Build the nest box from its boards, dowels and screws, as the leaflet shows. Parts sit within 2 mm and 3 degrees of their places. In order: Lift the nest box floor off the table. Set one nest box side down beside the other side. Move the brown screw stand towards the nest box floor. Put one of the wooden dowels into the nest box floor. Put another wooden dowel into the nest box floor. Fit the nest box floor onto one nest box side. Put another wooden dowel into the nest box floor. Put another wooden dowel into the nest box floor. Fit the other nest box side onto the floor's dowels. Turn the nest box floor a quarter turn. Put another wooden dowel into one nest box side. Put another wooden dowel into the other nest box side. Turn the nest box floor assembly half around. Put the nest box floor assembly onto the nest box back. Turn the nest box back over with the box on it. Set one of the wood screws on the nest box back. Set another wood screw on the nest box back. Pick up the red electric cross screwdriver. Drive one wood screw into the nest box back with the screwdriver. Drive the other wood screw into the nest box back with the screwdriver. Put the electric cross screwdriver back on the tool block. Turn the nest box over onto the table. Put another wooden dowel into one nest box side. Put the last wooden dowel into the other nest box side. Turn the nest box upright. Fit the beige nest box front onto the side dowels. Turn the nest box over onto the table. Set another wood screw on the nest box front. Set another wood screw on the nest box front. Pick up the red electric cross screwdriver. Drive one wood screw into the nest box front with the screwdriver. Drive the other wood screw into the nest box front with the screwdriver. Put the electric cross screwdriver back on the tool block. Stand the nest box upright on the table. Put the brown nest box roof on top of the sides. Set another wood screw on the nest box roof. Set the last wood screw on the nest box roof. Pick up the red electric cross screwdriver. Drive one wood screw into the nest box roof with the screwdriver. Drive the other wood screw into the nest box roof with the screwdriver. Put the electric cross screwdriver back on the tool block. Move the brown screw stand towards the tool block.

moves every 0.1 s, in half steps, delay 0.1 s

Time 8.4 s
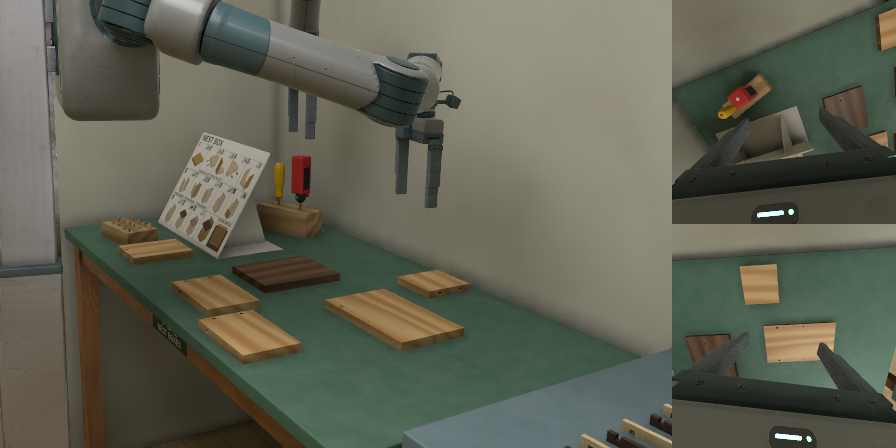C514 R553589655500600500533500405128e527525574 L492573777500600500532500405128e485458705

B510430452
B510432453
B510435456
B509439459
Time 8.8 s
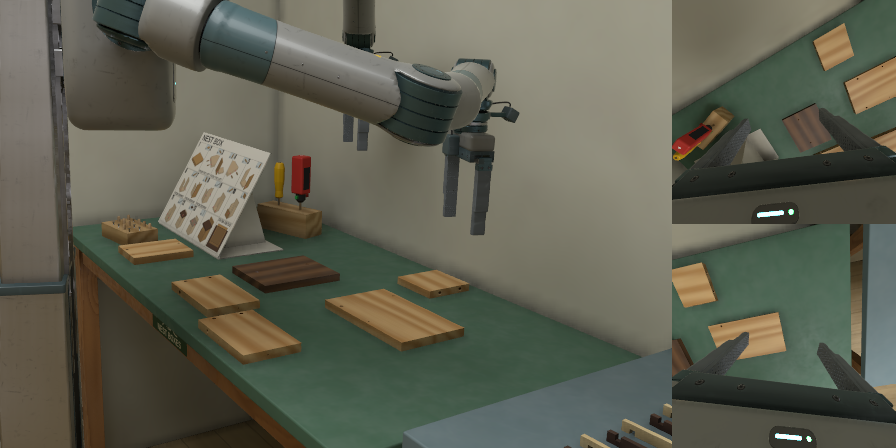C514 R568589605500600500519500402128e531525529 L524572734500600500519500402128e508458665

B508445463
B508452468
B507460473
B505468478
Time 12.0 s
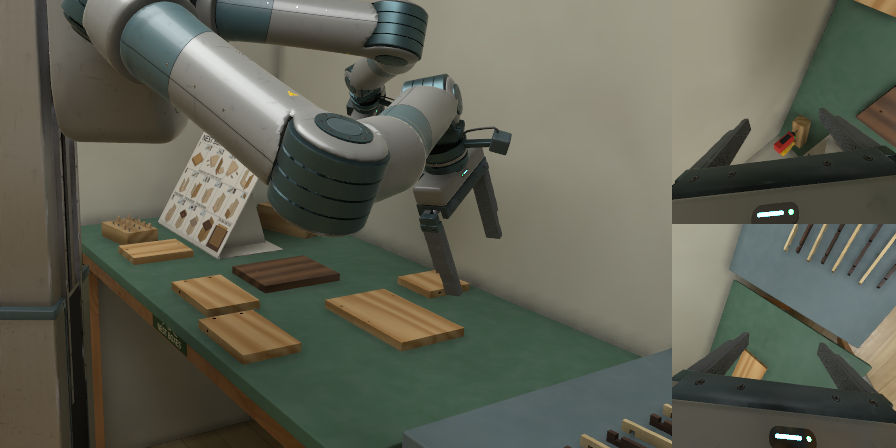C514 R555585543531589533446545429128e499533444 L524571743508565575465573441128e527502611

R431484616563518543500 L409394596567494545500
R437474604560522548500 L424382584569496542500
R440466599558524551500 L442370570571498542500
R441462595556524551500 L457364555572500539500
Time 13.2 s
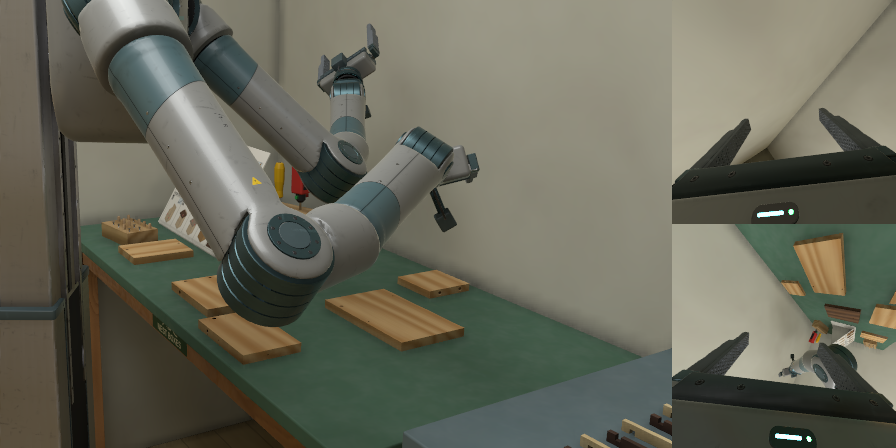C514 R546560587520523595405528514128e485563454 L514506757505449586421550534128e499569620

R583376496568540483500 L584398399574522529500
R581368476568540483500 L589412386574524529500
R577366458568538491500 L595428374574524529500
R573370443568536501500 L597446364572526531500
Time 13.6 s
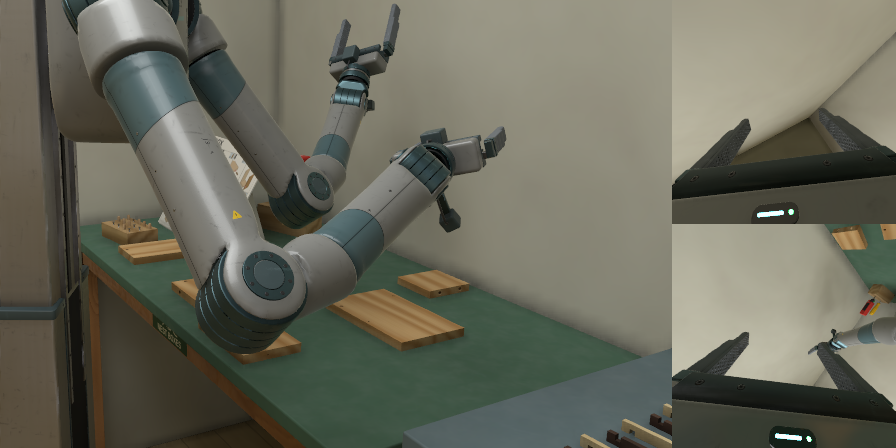C514 R559540585541485590413524543128e478574462 L528491740524422558421519558128e485582630

R571384431569532515500 L595466356572524531500e418552584
R569398425569528526500 L594482350570524531500
R554426437555520527500 L573494377557518526500
R532454460534512517500 L546498420536512517500
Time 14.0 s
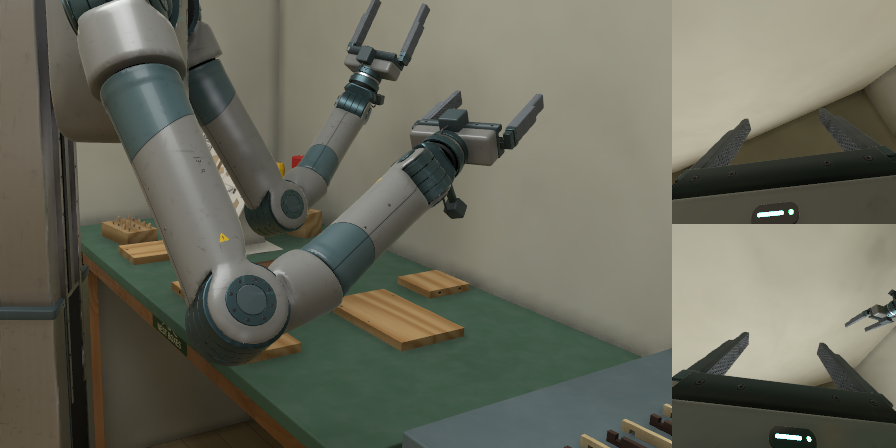C514 R570524575555462574420499559128e475579468 L542487719541413526427486567128e475588639

hold
R503492493
hold
hold
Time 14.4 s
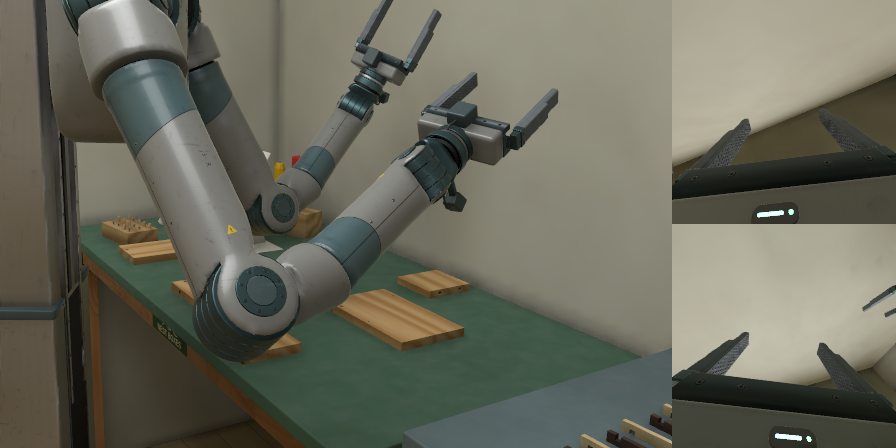C514 R573521571560458568422488562128e478576466 L546487712546413515431475567128e471590645

hold
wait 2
R494496501 L496496501
R494494501 L496494501
hold
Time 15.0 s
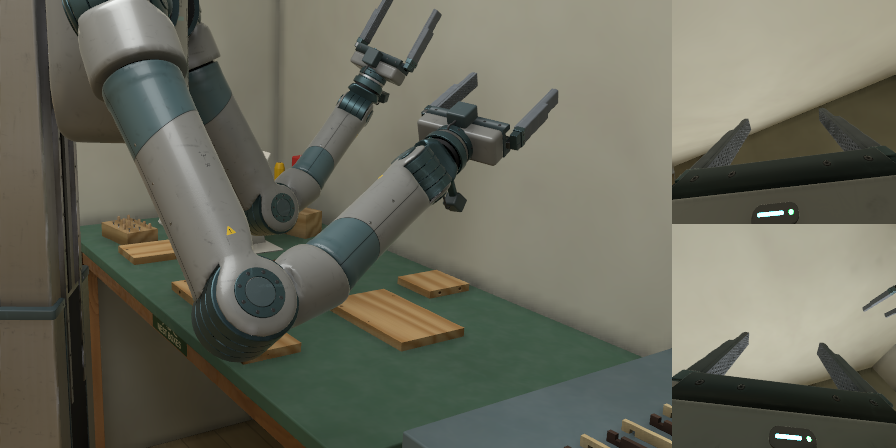C514 R573521571560458568422488562128e478576466 L546487712546413515431475568128e471590645

L496496499
hold
hold
hold
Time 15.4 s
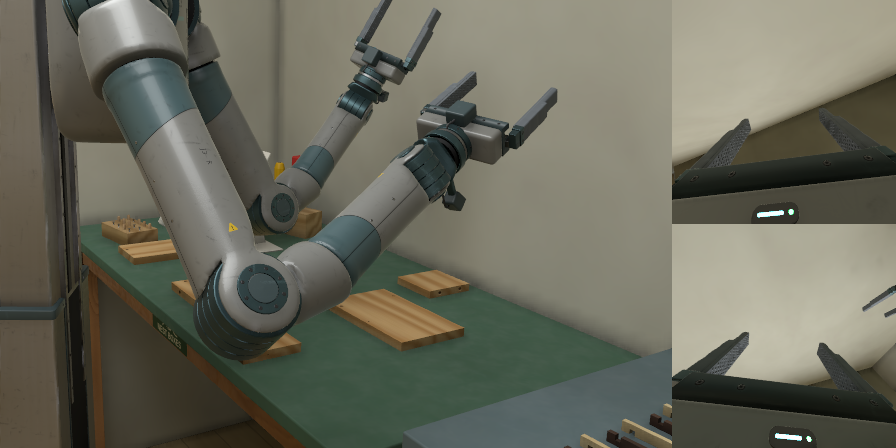C514 R573520571560458568422489562128e478575465 L546486712546413515431475567128e471590645

R520488477518504516500 L522508452522506507500
R541482454538508533500 L547520406545512517500
R561482435551512546500 L565538367562514523500
R566494430555512553500 L568552354569514526500
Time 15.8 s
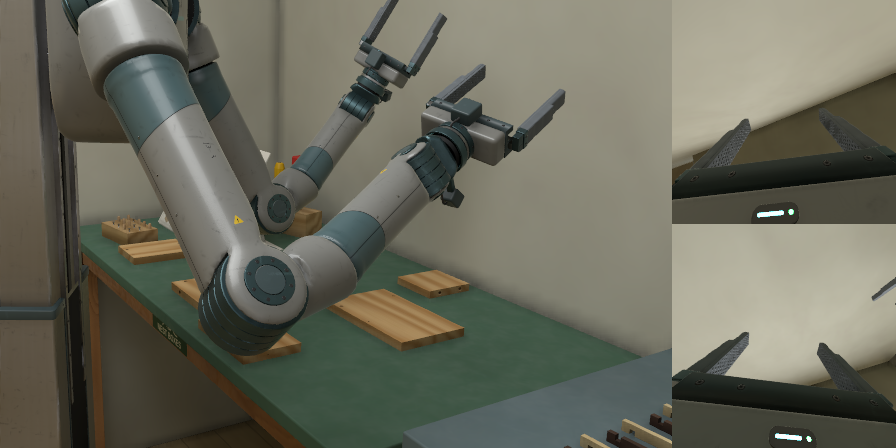C514 R578518566568457559427469561128e481572462 L552489701552415497436458564128e467591651

R565508432555512555500 L565566350573514525500
R561522435554512558500 L560576354575514524500
R558532438554512558500 L551592362577514522500
R554538441554512558500 L544608374578512520500
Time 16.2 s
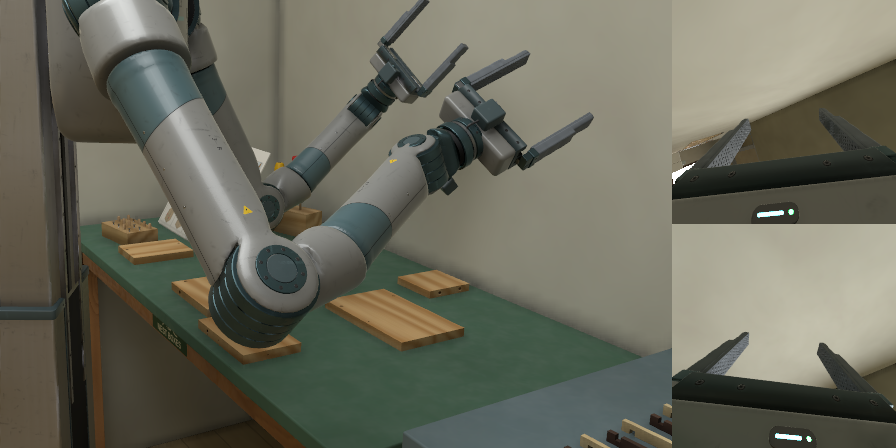C514 R588521555584465542447431549128e484569461 L562500678561431462447428546128e462591662

R547550444554512558500 L537620381580512517500
R538560449552514558500 L533628388581512515500
R528570453552516558500 L526632404581512513500
R523576454550516559500 L520636422582512509500
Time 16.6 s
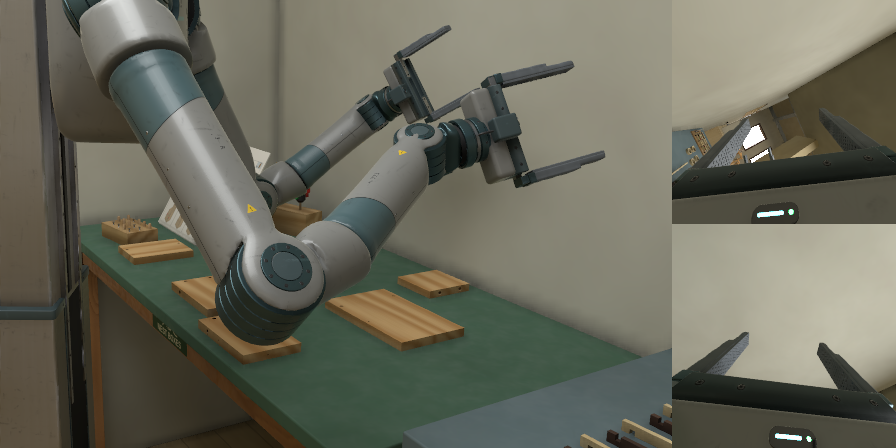C514 R596530546595484528476407527128e485570463 L569520659563459434456411513128e458589673

R517580457550518559500 L513640440581512505500
R513582458550518561500 L510644453580514503500
R502584463550520561500 L509644459580514501500
R490586465548524561500 L507644468580514501500
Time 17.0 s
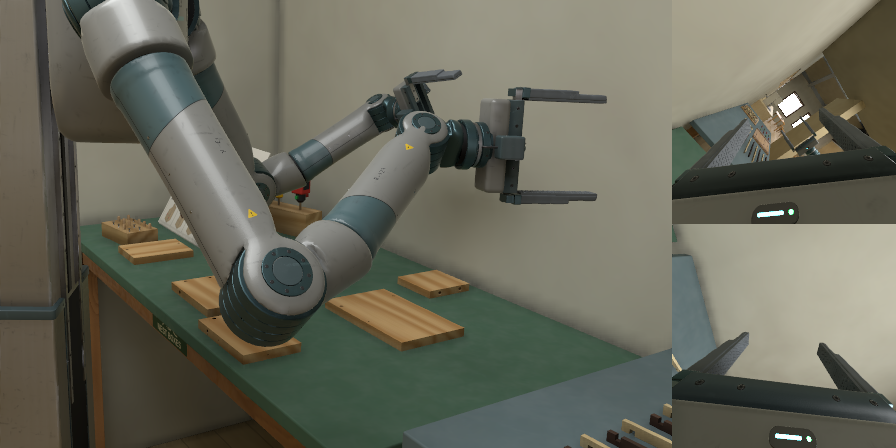C514 R599543540598510518510401500128e486571466 L571543650558494419457413476128e458584684

R477586468544526560500 L503642485580518501500
R465588471542528560500 L497640507580520501500
R457588475542530560500 L493638524578524501500
R454588477542530560500 L491636535578526499500
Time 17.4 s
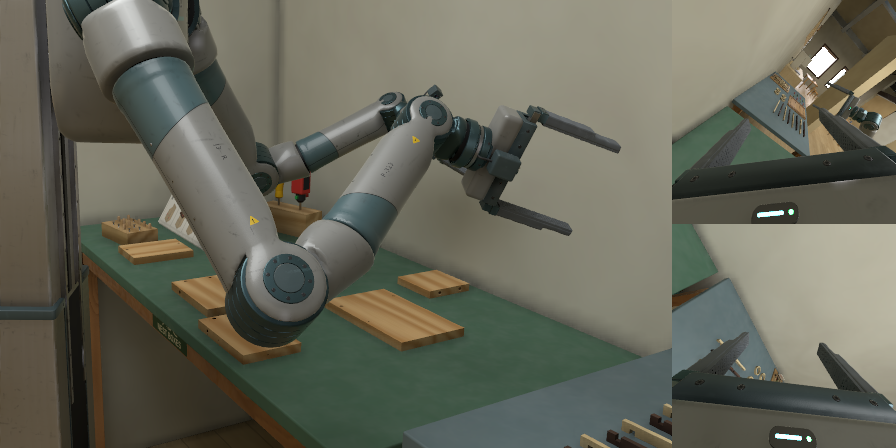C514 R594558535592539510540413472128e486575472 L572566649549530418452431446128e460577694

R440582478538534561500 L489632543576528502500
R426576480534536562500 L489626552576528502500
R410568483529538565500 L486616567575530506500
R400562485527538566500 L485606581573532506500
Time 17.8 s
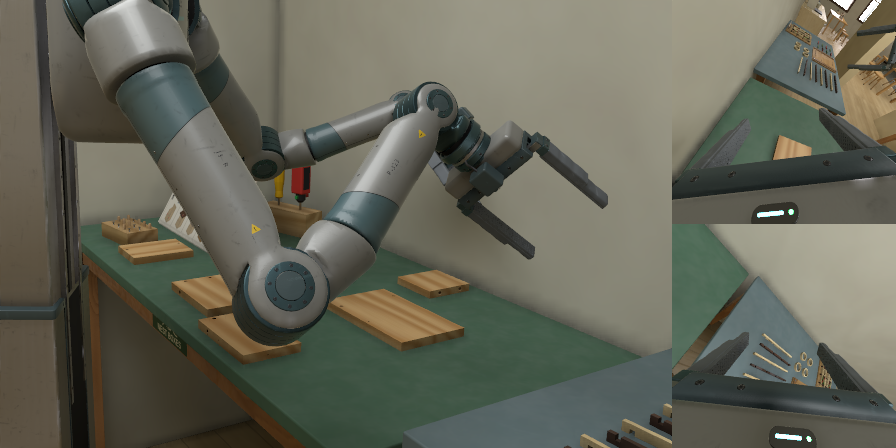C514 R586569532577563505557435449128e487577477 L571585656539559429444454431128e462571700

R399554488524538562500 L485592589570532509500
R402548491521536559500e520496526 L485584589565530508500
R408534494518532551500e541444446 L486568585559528509500
R410520491511528549500e561396386 L485550579552524511500
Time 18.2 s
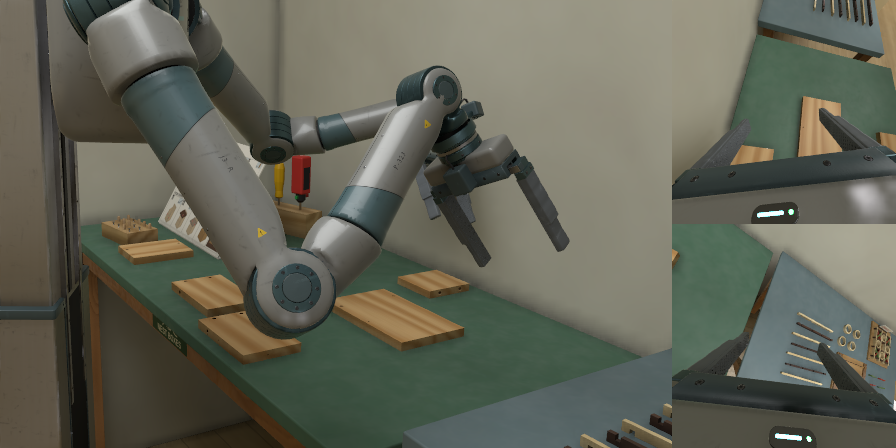C514 R568579531550587503562467428128e490577484 L568602672523585454432480430128e469561707

R411510487506526546500e569370368 L486534577546522512500
R404506484504528546500e563368386 L485526579544522515500
R390502485505530552500e553374408 L484526594549526518500
R380498488504532554500e542390429 L483526606553528519500
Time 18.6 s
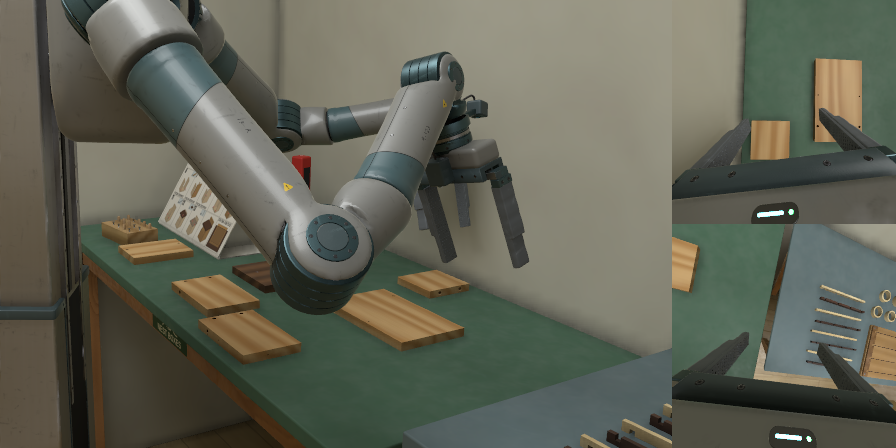C514 R556581530530595500557482420128e498562468 L567607683513595472425491435128e473556709

R387496490505530552500e530414448 L484520604549526518500
R408496492503526542500e519442467 L486514585540520516500
R441496495502516528500e510468481 L489506552527512510500
L493502524
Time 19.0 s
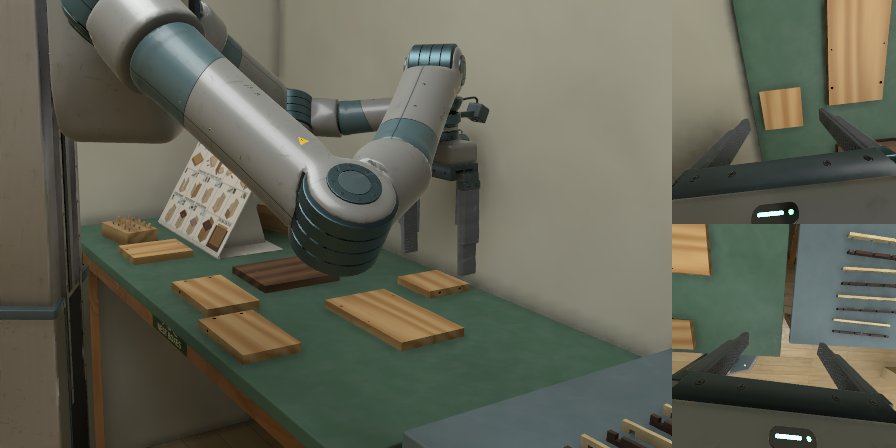C514 R538580528503600499545498411128e504546458 L564611699500600497416499445128e479550710

hold
hold
hold
hold
hold
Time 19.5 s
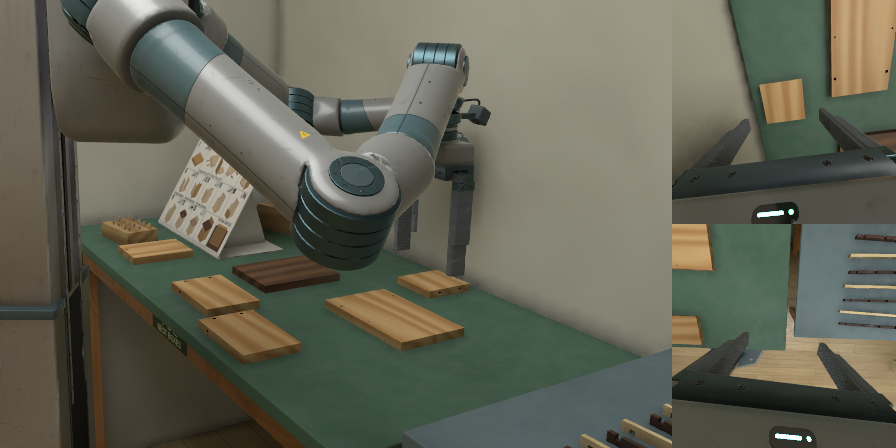C514 R537580528500600499544499410128e504546458 L564611700500600500416500446128e479549710

R500500498 L499498496
hold
hold
R498500498
L498498498
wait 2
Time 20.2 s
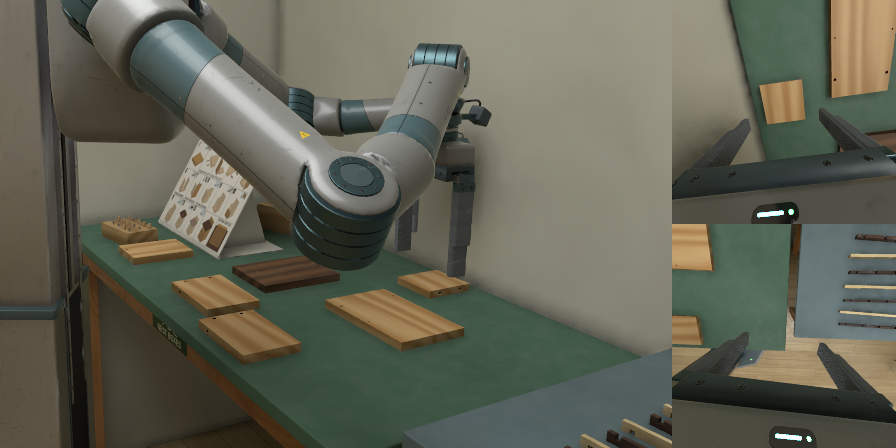C514 R537581528500600499545499410128e504546457 L564612700500600500416500446128e479549710

L498518498
L498542498
L497578497
L498604498
L498606498
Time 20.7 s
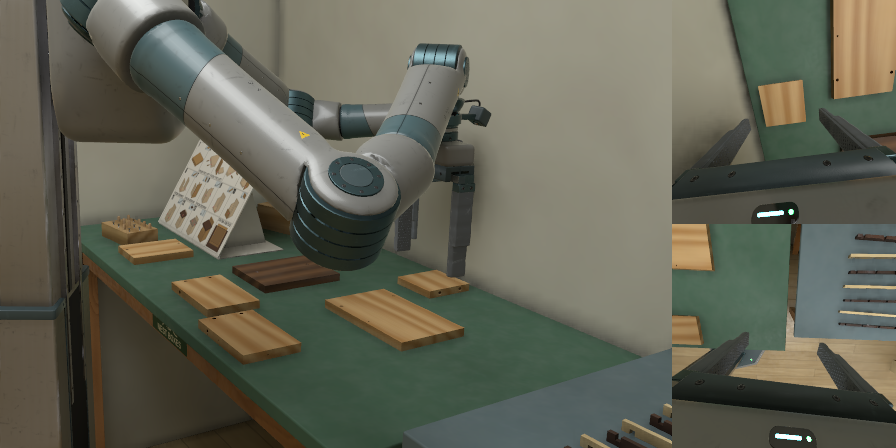C514 R537581528500600499545499410128e504546457 L564619700500600500416500446128e479553707

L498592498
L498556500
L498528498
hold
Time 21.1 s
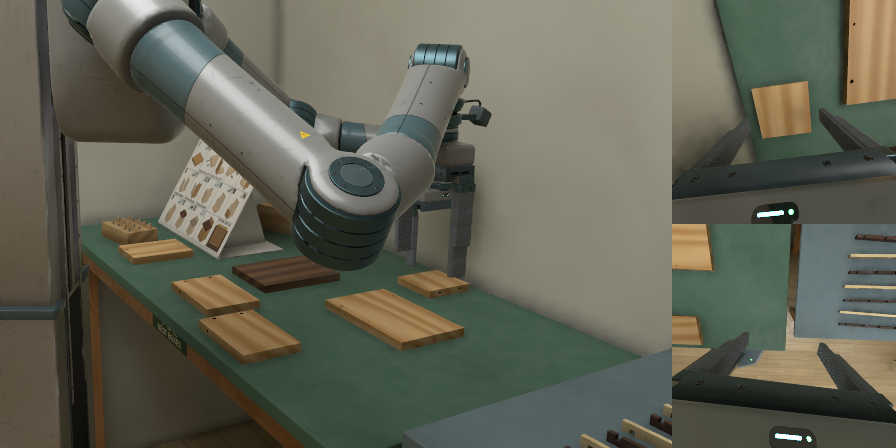C514 R537581528500600499545499410128e504546457 L564634700499600500416499446128e480556703

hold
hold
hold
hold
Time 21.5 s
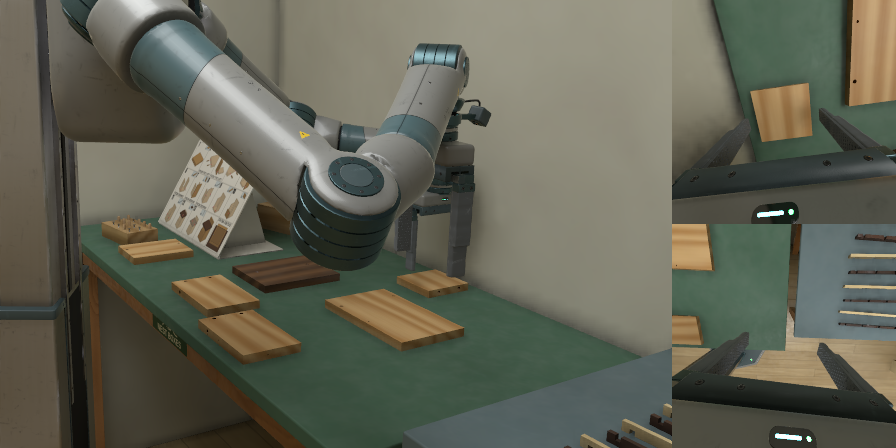C514 R537581528500600499545499410128e504546457 L564634700500600500416500446128e479557703

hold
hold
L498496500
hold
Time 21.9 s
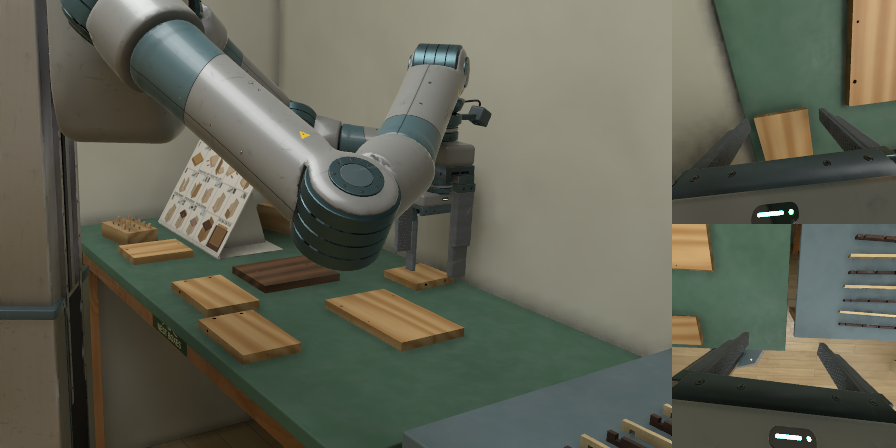C514 R537581528500600499545499410128e504546457 L564634700500600500416500446128e479557703

hold
L487482515
L475468534500498498500
L459466564500496498500
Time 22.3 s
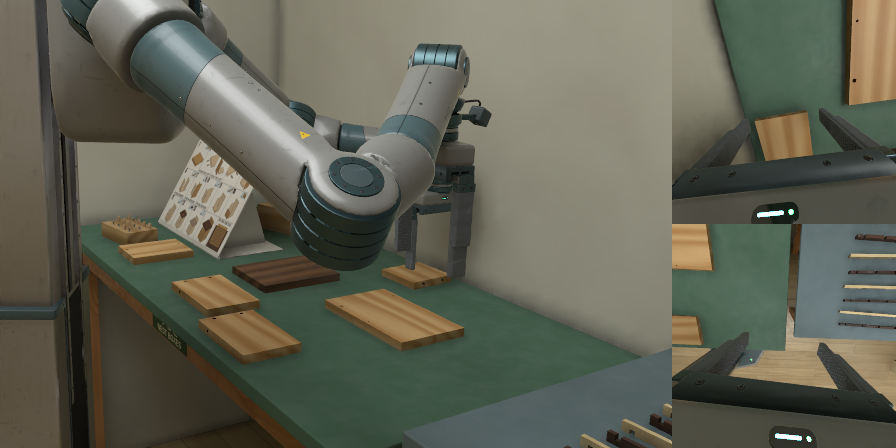C514 R538581528500600499545499410128e504546457 L563632702500600500416500445128e478556705

L451478583500496498500
L458506577500496500500
L473528555
L488530529
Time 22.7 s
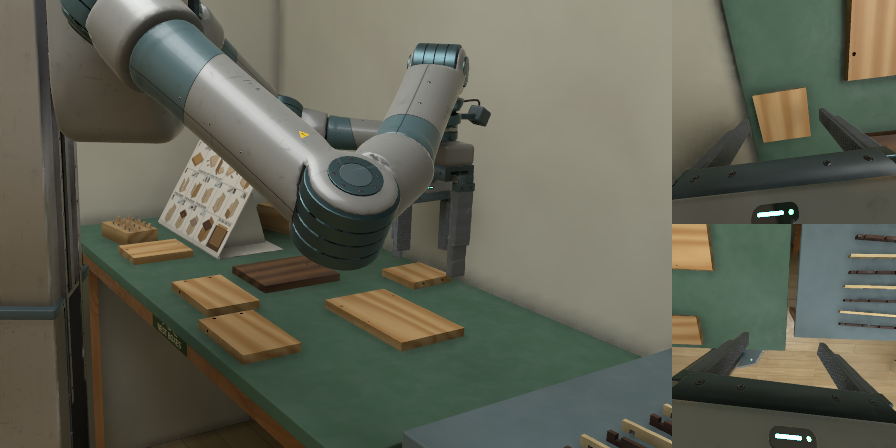C514 R537581528500600499545499410128e504546457 L557631713500600500417500444128e472554711

L496518511500498500500
hold
hold
hold
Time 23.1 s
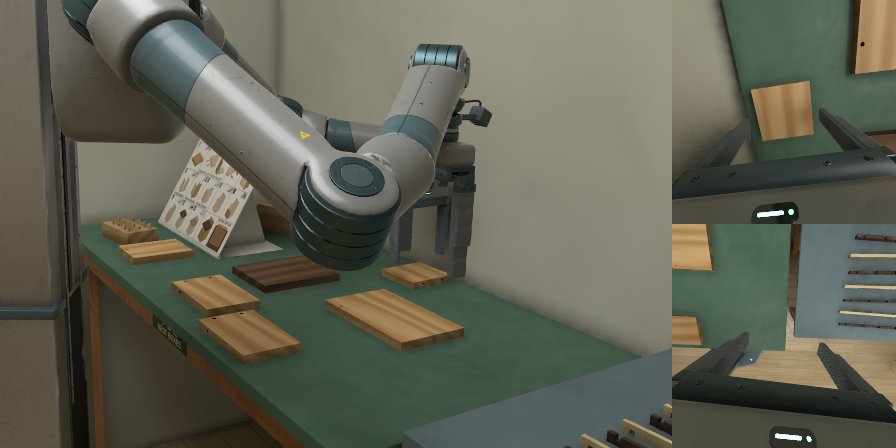C514 R537581528500600499545499410128e504546457 L556634715500600500418500443128e472554711

L496516501502500500500
L498536500
L498550498
L499550496
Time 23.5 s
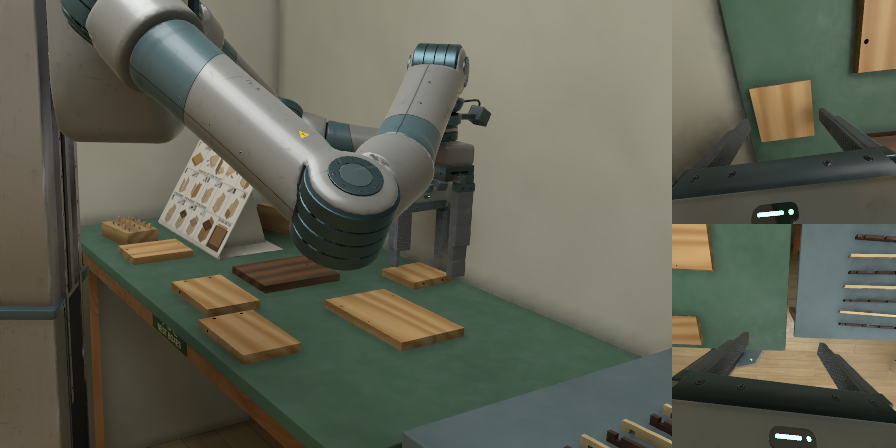C514 R537581528500600499545499410128e504546457 L556639716500600500418500443128e472556710

L497546497
L498540498
L498526498
hold
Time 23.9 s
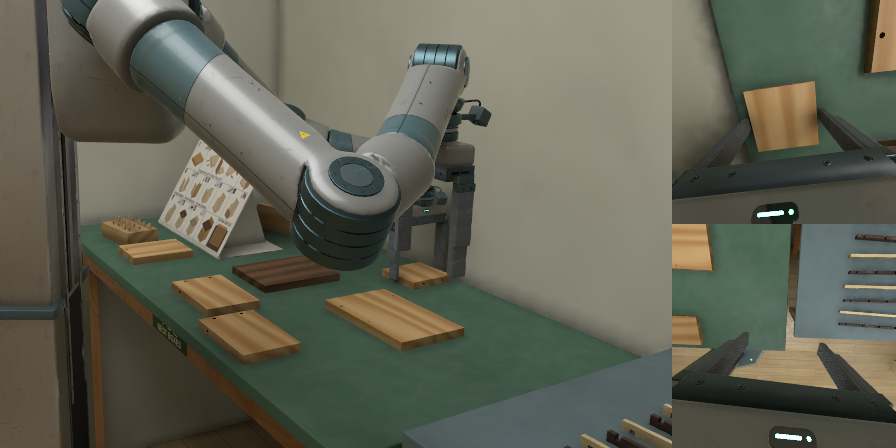C514 R537581528500600499545499410128e504546457 L556646715500600500418500443128e473558707

hold
hold
L498498500500500500460
L498498500500500500460
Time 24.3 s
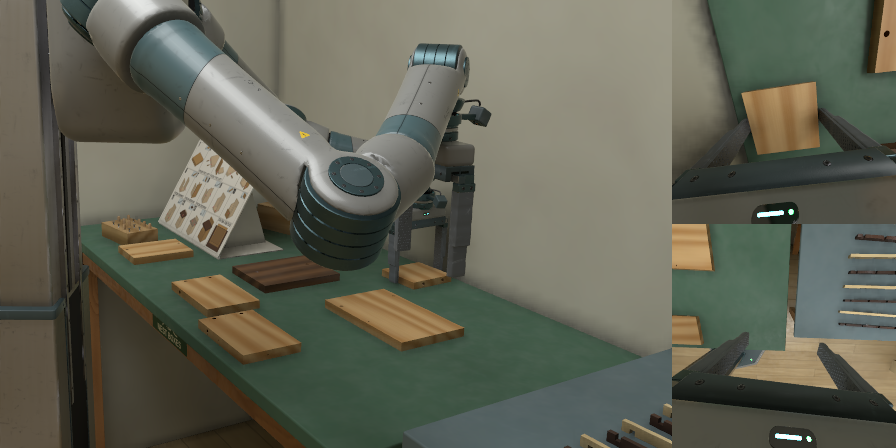C514 R537581528500600499545499410128e504546457 L556647715500600500418500443123e473558706

L498498500500500500460
L498498498500500500490
L498498498500500500490
L498498498500500500490
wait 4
R498488509516504500500e492480471 L498470498
R496476519533508501500e480460445 L497444497
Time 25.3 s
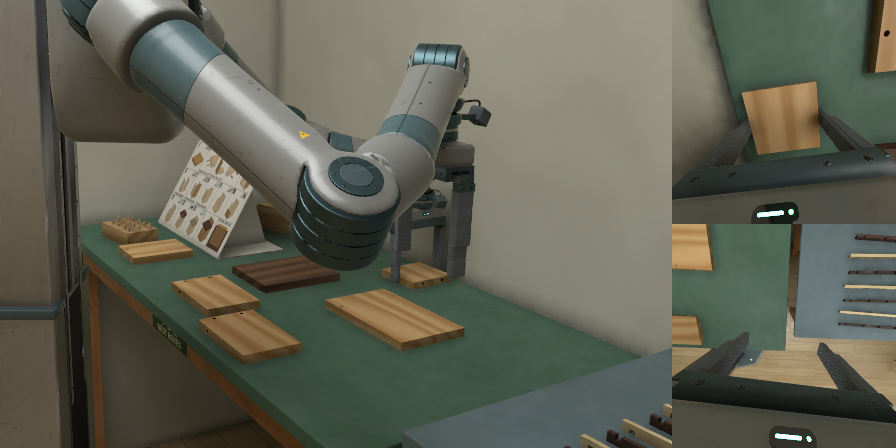C514 R537581528500600500544500410128e504546457 L556647716500600500418500443119e473558706

R493472534551514501500e458458423 L494422491496508499500
R488472548564516502500 L487416476490518500500
R484480559573518504500 L479418449481534498500
R486486567575516506500e408552455 L474418420473546498500
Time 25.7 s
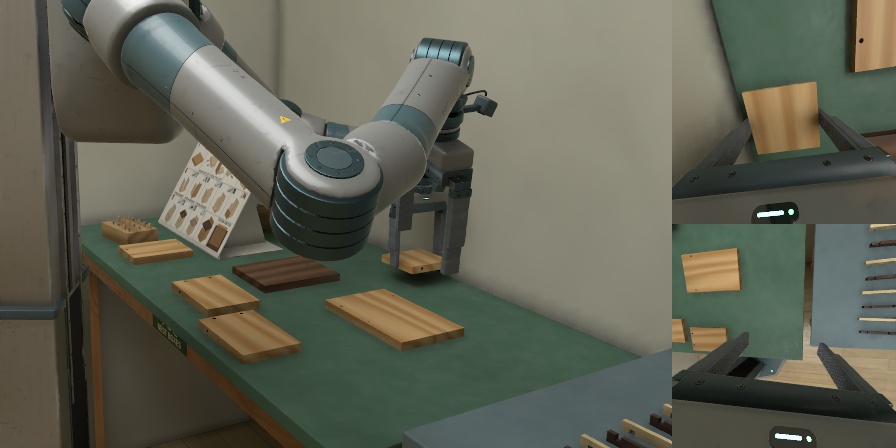C514 R536577536500595531537529412128e496541445 L555634713500600496413498450119e470555712

R487494570575516508500e403566468 L472418392468556493500
R487498572575516508500e402574481 L471416371463562492500
R487502570576516510500 L471416359462564488500
R485502569576514512500 L473418350462566484500
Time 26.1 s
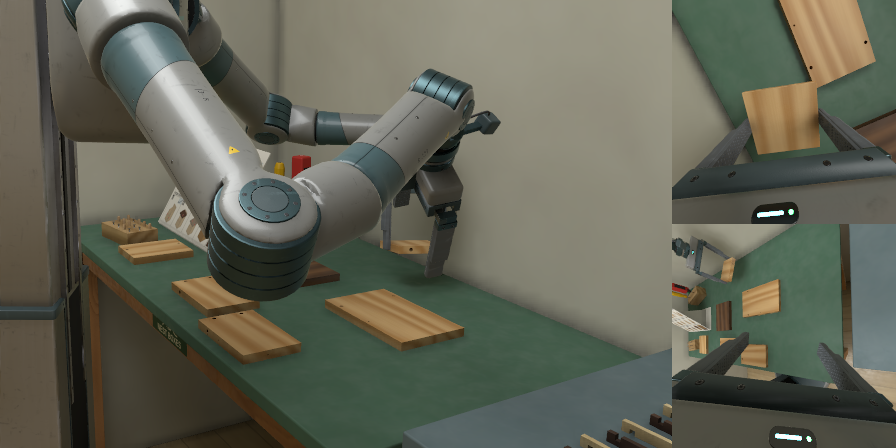C514 R534576548500574567527565429128e480552441 L551621694501598478402496481119e465553716

R487504569576512512500 L473420348463564482500
R486508567575512514500 L474422346462562478500
R488512564575510514500 L476422344462560476500
R487516560575508516500 L477424341461560472500
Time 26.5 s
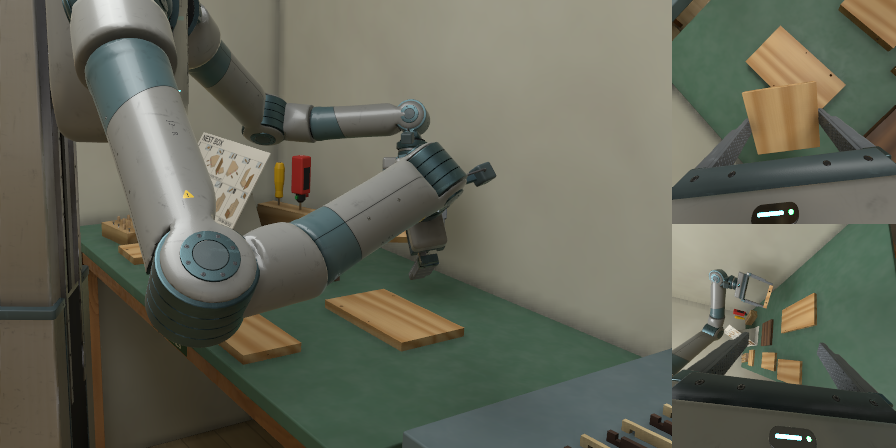C514 R532578559500540592518590461128e466566445 L547609670500591459401507515119e463555716

R488518558575506516500 L479426341461558470500
R487522554573504517500 L479428339462556465500
R488524548573504517500 L479430339461554464500
R487528542571502517500 L479432341460552460500
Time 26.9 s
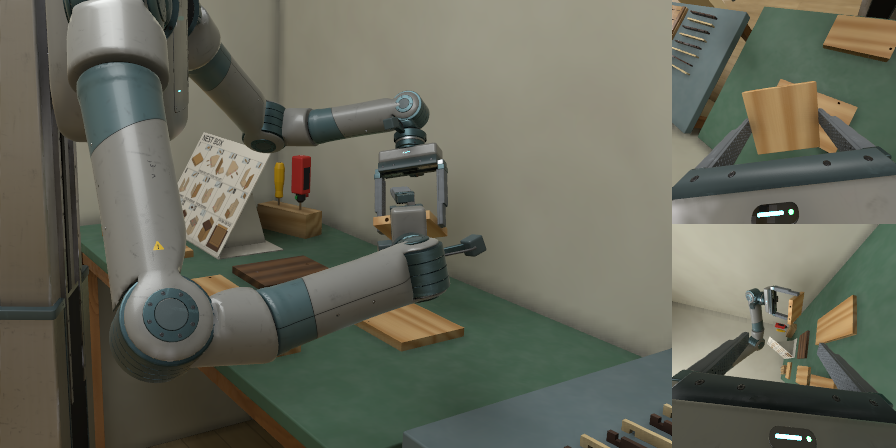C514 R530581568500499600508600501128e454584463 L544598644500581441414530542119e464559711

R488530531565500514500 L479432343460550458500
R492528520552498511500 L480436345461548455500
R496518509534498507500 L483440348463546451500
R497510503 L481446351462544449500
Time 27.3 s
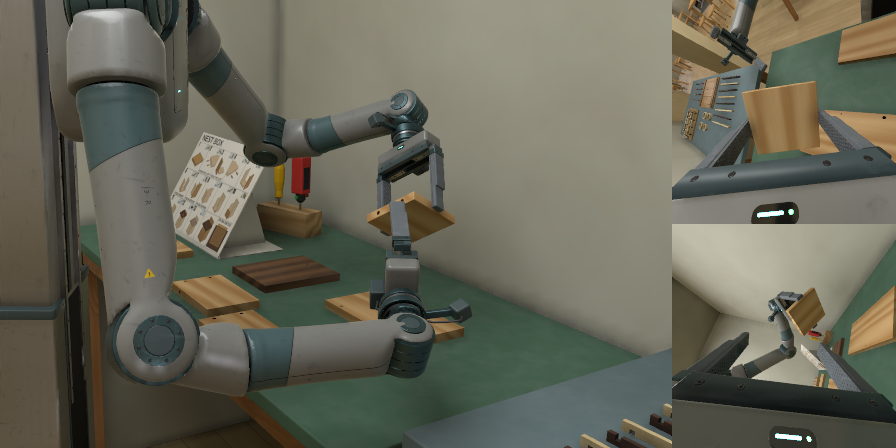C514 R529586572501468595501595532128e449594481 L541588619500567425439559553119e467566703

L483450356462540447500e507558423
L482456363462536447500
L485468378463532445500
L487480394464530447500
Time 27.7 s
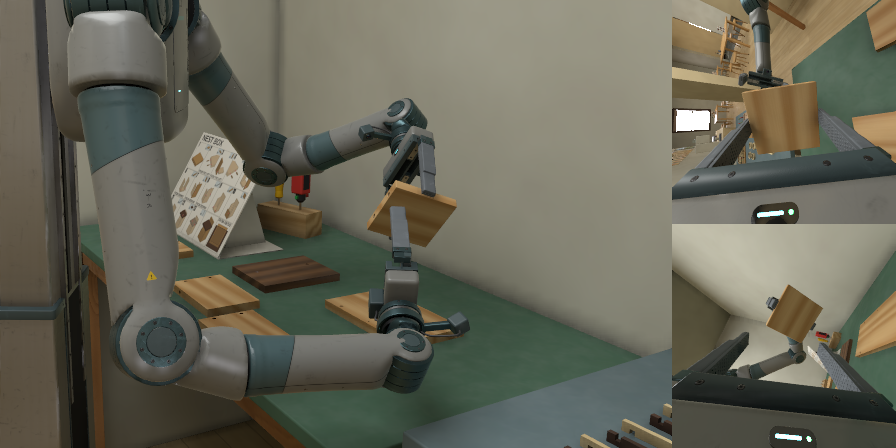C514 R529586572501465594500594535128e448594483 L538581597499550413472583548119e467575691

R498498500 L491496422469524452500
L495506448473518461500
L496510472484510473500
hold
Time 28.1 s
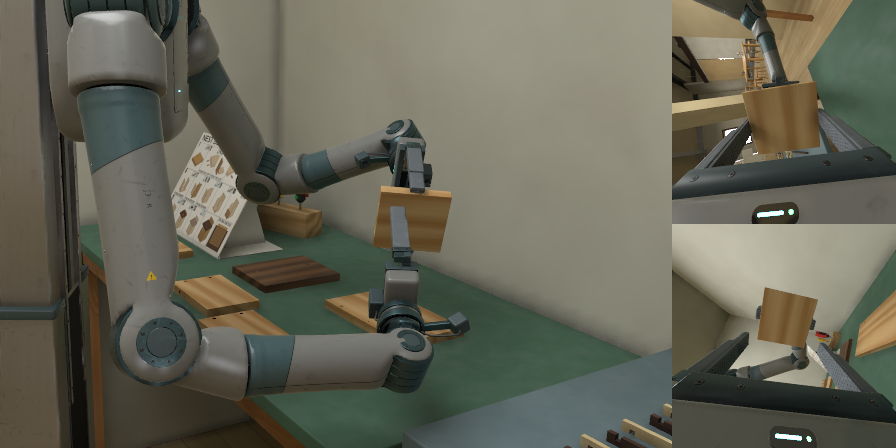C514 R529586572501465594500594535128e449594483 L538581586499536407498593536119e464582683

hold
hold
hold
R499492525
R500484547
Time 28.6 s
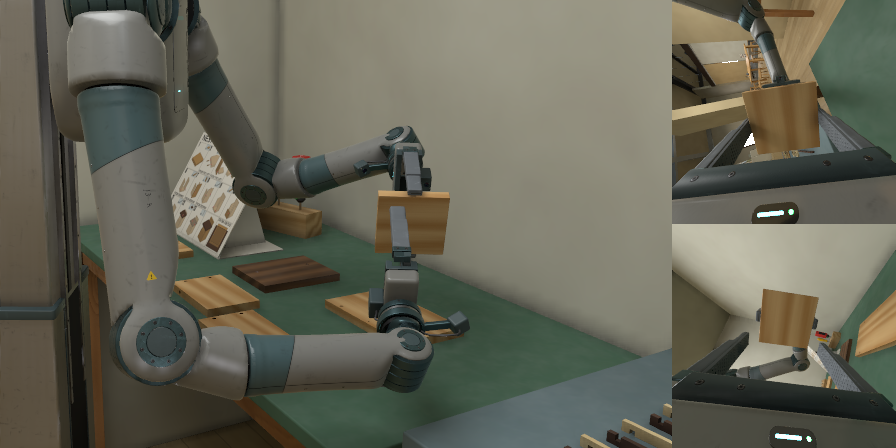C514 R529586572501465594500594535128e449594483 L538582586499535406501594535119e463582682

R498478566
R499476570
R498476564
R498476558
